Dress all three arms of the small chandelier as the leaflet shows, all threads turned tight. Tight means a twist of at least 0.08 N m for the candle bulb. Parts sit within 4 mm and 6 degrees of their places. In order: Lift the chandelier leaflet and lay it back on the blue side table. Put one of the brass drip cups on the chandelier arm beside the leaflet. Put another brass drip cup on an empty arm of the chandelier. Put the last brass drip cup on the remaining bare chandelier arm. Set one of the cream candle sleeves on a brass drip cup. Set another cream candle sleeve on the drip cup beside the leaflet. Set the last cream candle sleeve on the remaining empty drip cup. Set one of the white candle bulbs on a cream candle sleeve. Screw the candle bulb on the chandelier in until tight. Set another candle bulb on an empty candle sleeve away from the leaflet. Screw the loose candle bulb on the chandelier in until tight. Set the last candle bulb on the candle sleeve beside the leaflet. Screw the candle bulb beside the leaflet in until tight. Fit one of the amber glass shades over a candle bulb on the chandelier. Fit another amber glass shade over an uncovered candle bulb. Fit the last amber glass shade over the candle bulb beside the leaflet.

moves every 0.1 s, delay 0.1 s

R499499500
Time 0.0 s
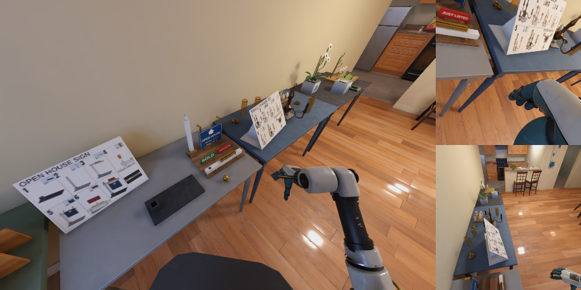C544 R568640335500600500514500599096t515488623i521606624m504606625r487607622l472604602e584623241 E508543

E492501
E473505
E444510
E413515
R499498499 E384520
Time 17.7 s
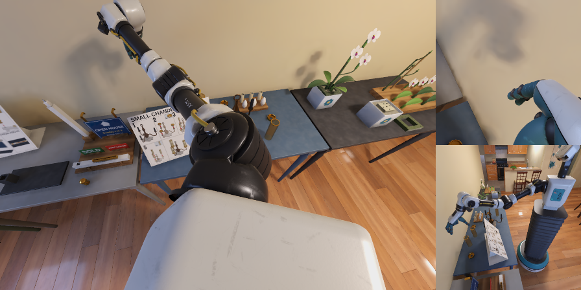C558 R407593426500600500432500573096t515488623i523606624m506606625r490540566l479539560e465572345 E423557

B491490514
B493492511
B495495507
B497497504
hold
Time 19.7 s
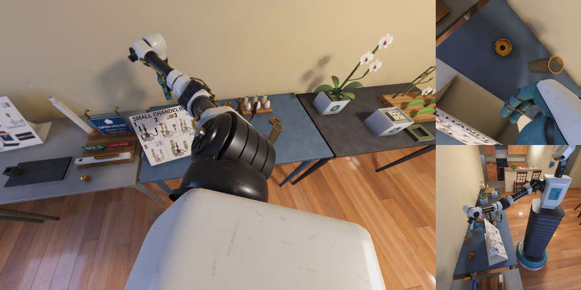C558 R438627400517575436482566573034t515521624i524571625m506571625r490540566l478539560e482584347 E423557

R503501495498501500500t500506499i500497499m500498499r500500499
Rt500499500i500502500m500502500r500500501l501500500
hold
R501498498i500502501
R502504494
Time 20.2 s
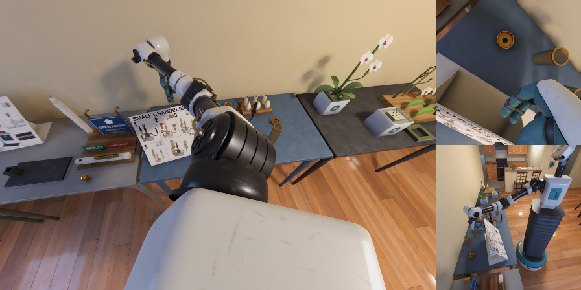C558 R439628400516574434482568572034t515523624i524572625m506572625r490540566l479539559e482584348 E423557

R503510490
R505516487
R505519486
R505517487
R504511490
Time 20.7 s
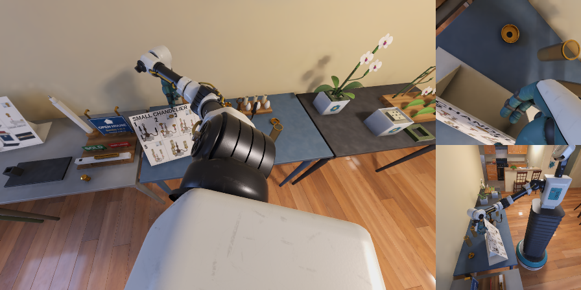C558 R440637394516574434482568572034t515522624i524571626m506572625r490540566l479539559e491589347 E423557

R502505494
hold
hold
hold
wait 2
R500498499
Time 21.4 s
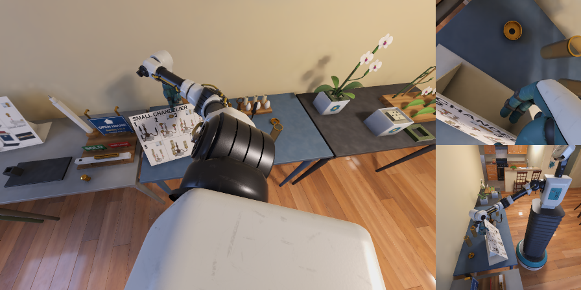C558 R441638393516574434482568572034t515522624i524571626m506572625r490540566l479539559e493590347 E423557

hold
hold
hold
Rt500504500i500494499m500496500
Ri500494499
Rt500504500i500495500m500496500
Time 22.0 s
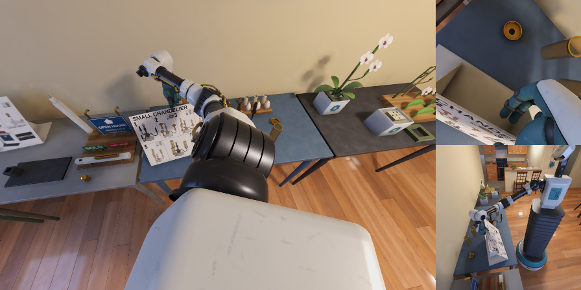C558 R440638393516574434482568572029t515524624i524568625m506570625r490540566l479539559e492590347 E423557

Rt500503500i500497500m500496500
Rt500503500i500496500m500496500
Rt500503500i500496500m500496500
Rt500504500i500496500m500496500
Ri500496500m500496500
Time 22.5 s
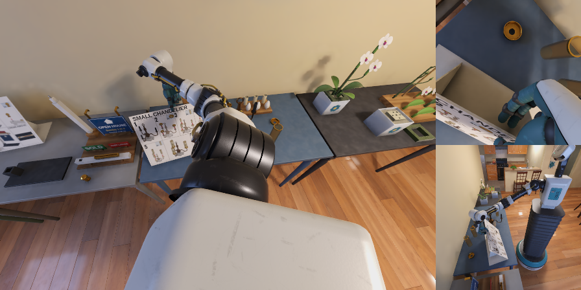C558 R440638393516574434482568572018t515529624i524562625m506563625r490540566l479539559e492590347 E423557

Rt500504500i500496500m500496500
Rt500504500i500496500m500496500
Rt500504500i500496500m500496500
Rt500504500i500495500m500496500
Rt500499500i500495500m500496500
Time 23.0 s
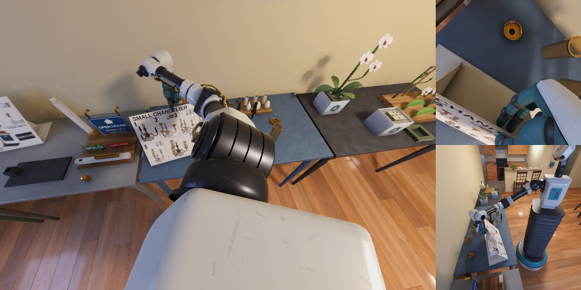C558 R440638393516574434482568572007t515534624i524555625m506557625r490540566l479539559e492590347 E423557

Ri500496500m500495500
Rm500495500
Rt500509498i499498499m500498499r500500499
R502496496t501519494i498493497m500495496r500500497l500500498
R503493491t503527489i497489494m499491493
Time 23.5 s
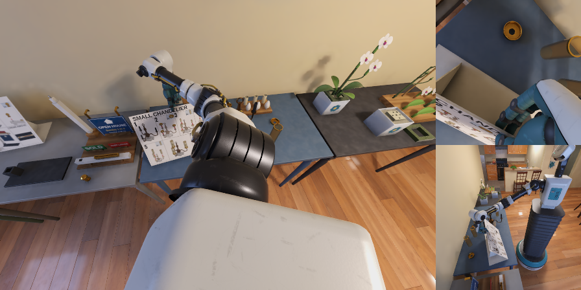C558 R440638393516574434482568571000t515536624i524550625m506552625r490540566l479539559e492590347 E423557

R504490489t503526489i496487494m499489493r500500497l501500497
R504486490500499500500m499488493r500500497
R504486491500502500500i496487494m499489494r500500497l501501497
R503488489500506500500r500500497
R503492487500509500500r500500497l500500498
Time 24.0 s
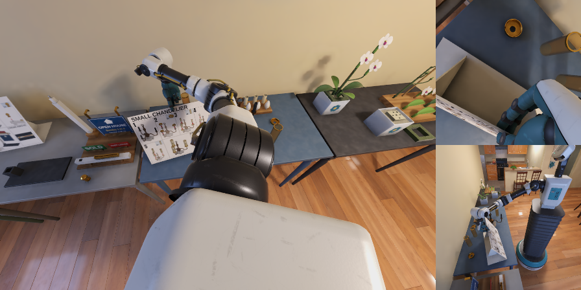C558 R442634389515574435484567572000t514538624i521550625m507552624r490540561l479540555e500587349 E423557

R504495485500510500500r500501497l500500498
R504498485500510500500
R504500485499510500500
R503503489499507500500r499501498l500501499
R501508497
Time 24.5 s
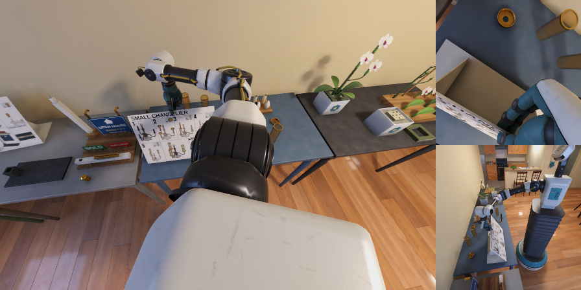C558 R443634382503574433497567574000t514538624i521550625m506551624r490541558l479540552e512577353 E423557

R500509504500501500500
R499508509r500502499l500501499
R499505508
hold
hold
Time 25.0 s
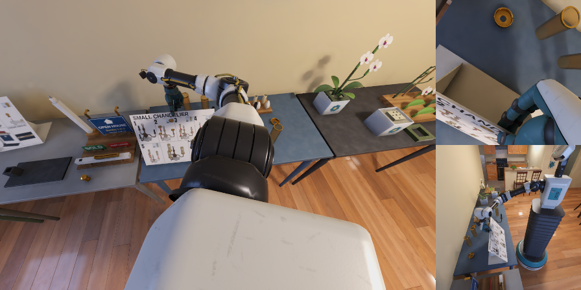C558 R442638385502574433498567574000t514538624i521550625m506551624r490543556l478542551e510582351 E423557

hold
R501499498t504520492i499489495m499493496
Rt501507498i500497499m500497499
Rt500499500i500501500m500501500
Rt500497500i500503500m500503500
Rt500496500i500505500m500505500
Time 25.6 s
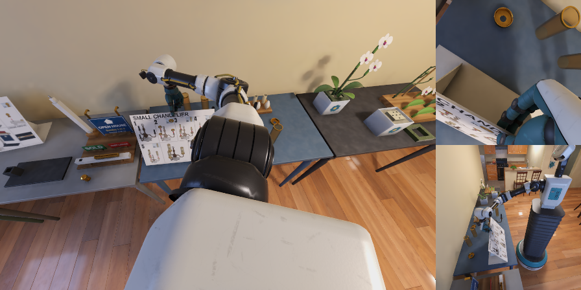C558 R442638385502574433498567574001t514536624i522551625m506552624r490543556l478542551e510582351 E423557

Rt501484500i499519501m500518501r500498504l500499504
Rt501486500i501518500r500499504l500499503
Rt501492500i501512500r500498506l501498506
Ri502504500m501504500r500500504l500500503
Rr500500503l500500503
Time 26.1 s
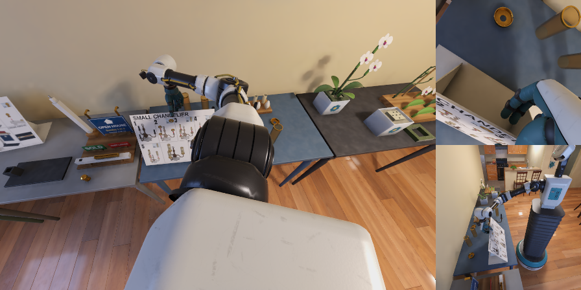C558 R442638385502574433498567574034t515522624i523570625m506570625r490541561l478540556e510582351 E423557

R500497499r500500502
R500493501r500500502
R500489504l501500501
R500484507r500500502
R499481509r500499501
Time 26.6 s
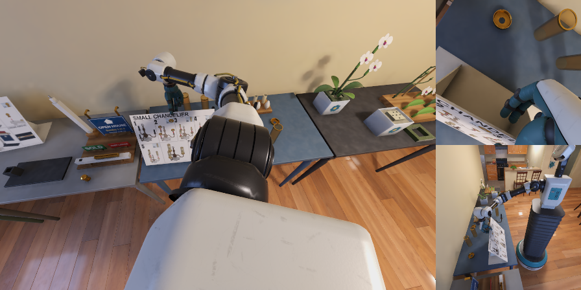C558 R442636386502574433498567574034t515522624i524571625m507571625r490541565l478540558e509582351 E423557

R499482508r500499501l500499501
R500486505499500500500
R501492502
R500496500
hold
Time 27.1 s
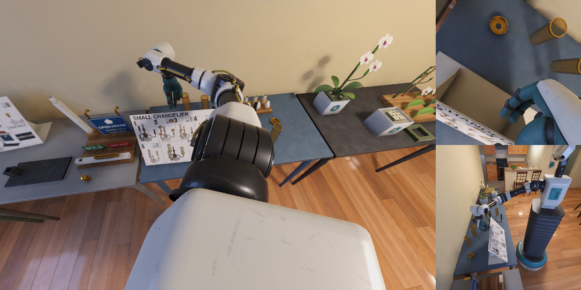C558 R442629390502574432498568573034t515522624i524571625m507571625r490540566l478539559e506580352 E423557

hold
R501491498
R501484498
R501480498
R500482498
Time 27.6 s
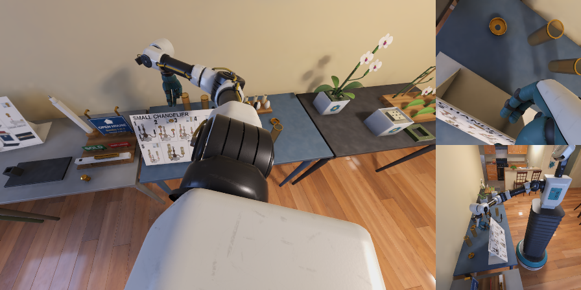C558 R442625390502574432498568574034t515522624i524571625m507571625r490540566l478539559e506579353 E423557

R500488499
hold
R500498498
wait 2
R501498498
B500498502
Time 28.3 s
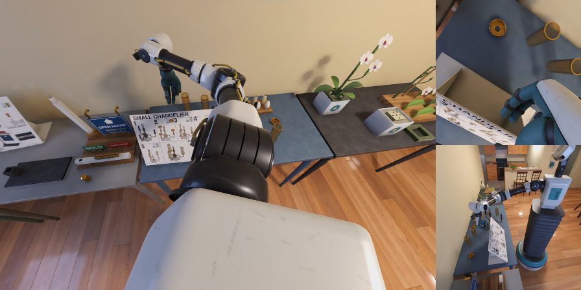C558 R442622390502574432498568573034t515522624i524571625m507571625r490540566l478539559e506577353 E423557

B500493506
B500486512
B500478518
B500471524
B500465529
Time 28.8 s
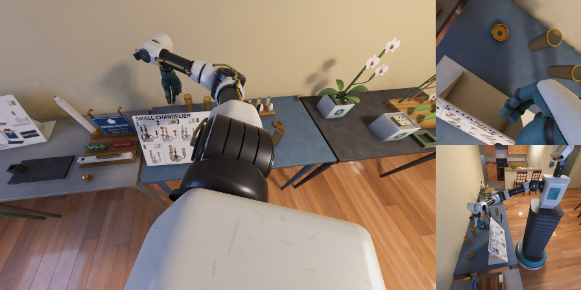C558 R442621391502574432498568574034t515522624i524571625m507571625r490540566l478539559e506577355 E423557

B500462533
B500459536
B500458536
B501457537
B501457536
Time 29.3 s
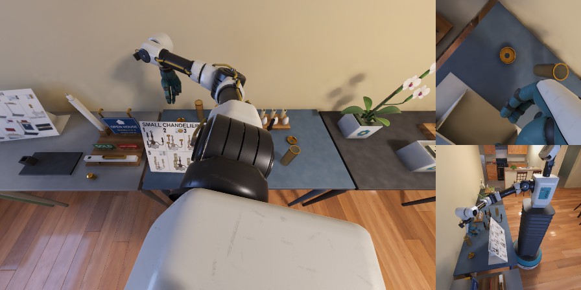C558 R442622390502574432498568574034t515522624i524571625m507571625r490540566l478539559e505576356 E423557

B500461533
B500465530
B500469526
B500475521
B500483515
